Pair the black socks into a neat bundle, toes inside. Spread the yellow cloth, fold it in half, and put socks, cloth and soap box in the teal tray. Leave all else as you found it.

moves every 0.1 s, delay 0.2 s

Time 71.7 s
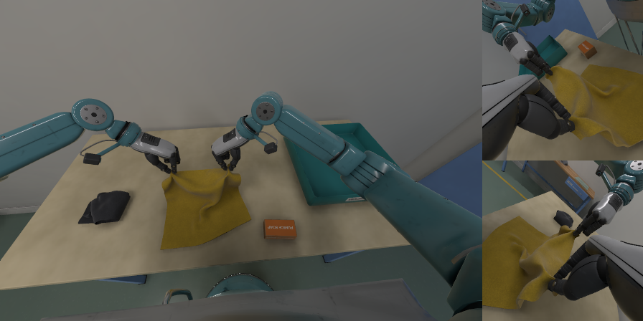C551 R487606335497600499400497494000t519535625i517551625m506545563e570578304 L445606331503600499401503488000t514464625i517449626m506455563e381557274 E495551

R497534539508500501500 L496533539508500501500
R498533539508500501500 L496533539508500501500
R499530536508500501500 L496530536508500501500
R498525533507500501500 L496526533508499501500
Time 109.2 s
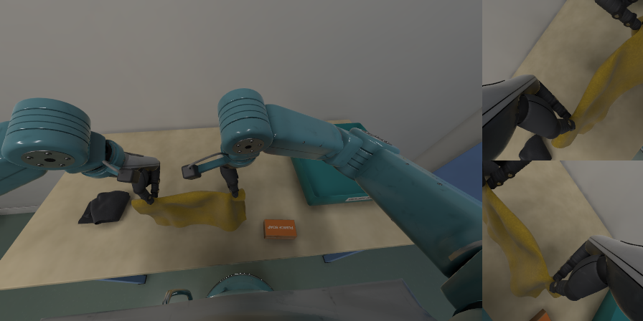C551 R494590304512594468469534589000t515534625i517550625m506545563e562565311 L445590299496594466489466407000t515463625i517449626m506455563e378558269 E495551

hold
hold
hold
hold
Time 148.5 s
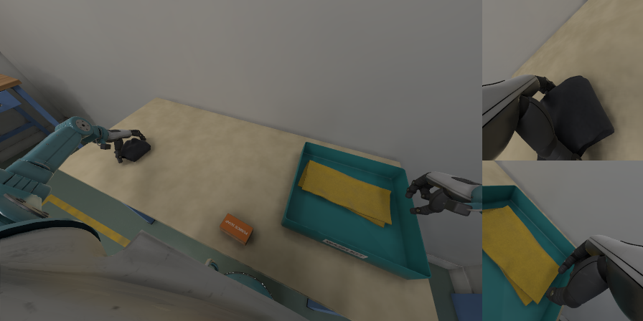C551 R611600301500600500532500595018t515524624i515569625m507544574e628552209 L376635379500600499470499405096t515525616i521382616m504381618e384574289 E524551

Li500512506m500512505
Lt500495503i500512504m500512503
Lt500492502i500511502m500513501
Lt500488502m500506501
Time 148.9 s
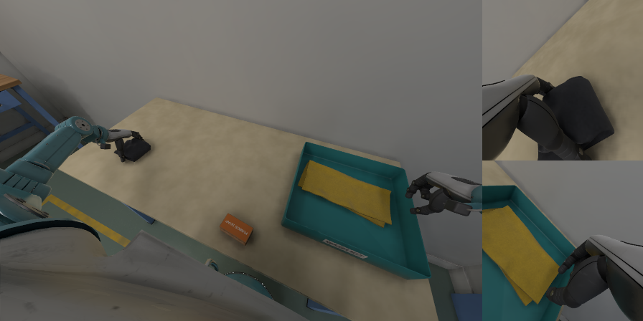C551 R611600301500600500532500595018t515524624i515569625m507544574e628552209 L376635379500600500470500405096t515514622i521397625m504394625e383574289 E524551

Li500504500m500505500
Lt500495501m500502500
Lt500490501i500507501m500506500
Lt500483501i500511501m500508500
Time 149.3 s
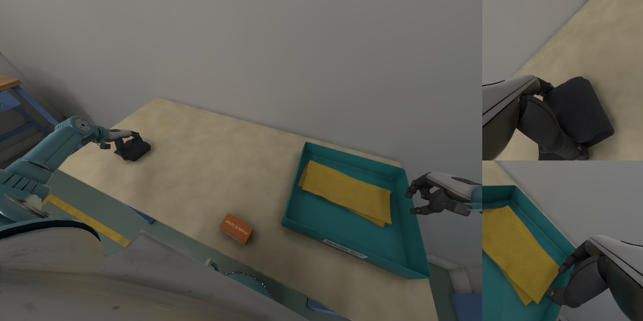C551 R611600301500600500532500595018t515524624i515569625m507544574e628552209 L376635379500600500470500405085t515503624i521404625m504400625e383574289 E524551

Lt500481501i500512501m500509501
Lt500484500i500511500m500508500
Lt501487499i500510499m500507500
Lt501489498i500509499m500506499
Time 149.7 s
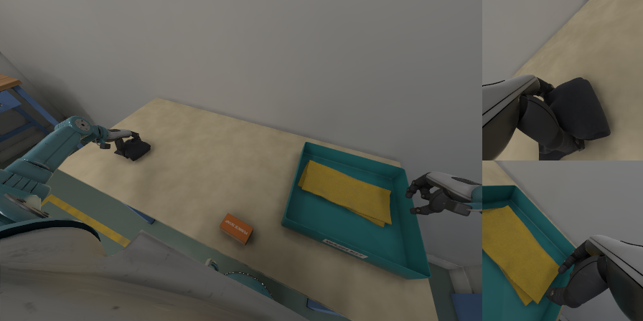C551 R611600301500600500532500595018t515524624i515569625m507544574e628552209 L375634379500600500470500405061t515488626i521415626m504409625e383574289 E524551

Lt501487497i500511498m500509499
Lt501485497i500513498m500512499
Lt500487497i500513498m500512499
Lt500490498i500511499m500510500
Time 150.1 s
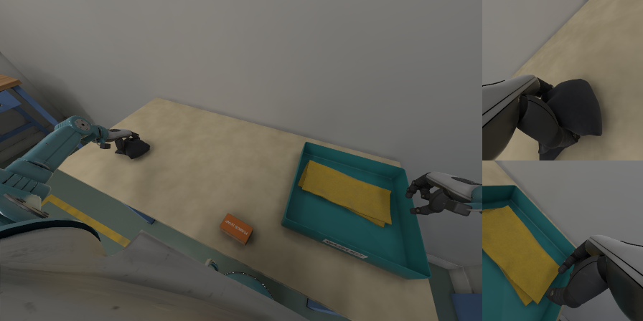C551 R611600301500600500532500595018t515524624i515569625m507544574e628552209 L376635379500600500470500405037t516475623i521426625m504419624e383574289 E524551

Lt500491498i500510499m500508500
Li500509499m500506500
Lt501491498i500510498m500506499
Lt501491498i499510498m500505499
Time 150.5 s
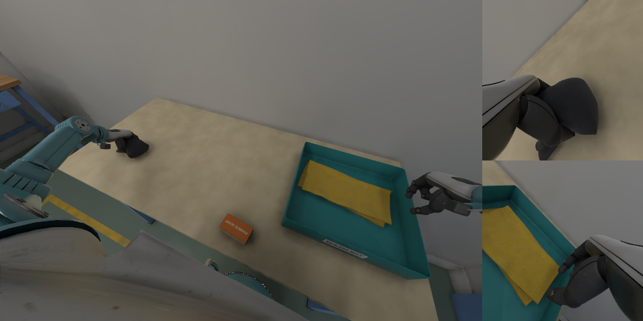C551 R611600301500600500532500595018t515524624i515569625m507544574e628552209 L376635379500600500470500404021t516468622i521433624m504430624e383574289 E524551

Lt501490498i499510498m500505500
Li499510498m500504500
Lt501489497i500511497m500504499
Lt501488497m500505499
Li500512497
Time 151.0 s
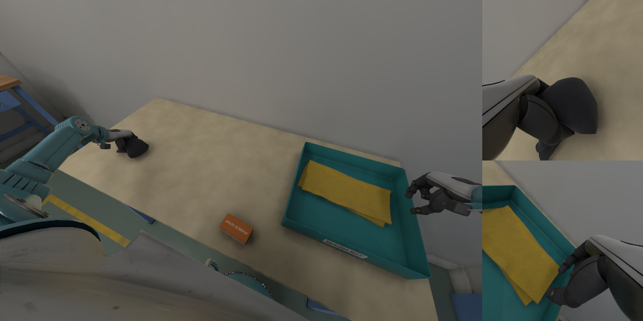C551 R611600301500600500532500595018t515524624i515569625m507544574e628552209 L376635379500600500470500404016t516467623i521436625m504435624e383574289 E524551

hold
Lt501487496m500504499
Lt501486496i499512497m500505499
hold
Li499512497
Lt501485495i500513496m500505498
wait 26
L501492499
L502481499
L502469500
